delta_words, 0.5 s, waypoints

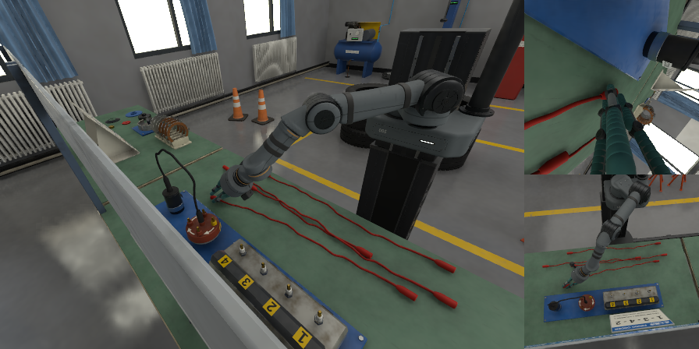R -224 597 723, -62 69 38, -74 -35 -58, 20. Base. Camera 619, -4 57 82, 100 7 0

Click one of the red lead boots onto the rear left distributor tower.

R up 24 near 1 tipaway 0 close 20 B500500500
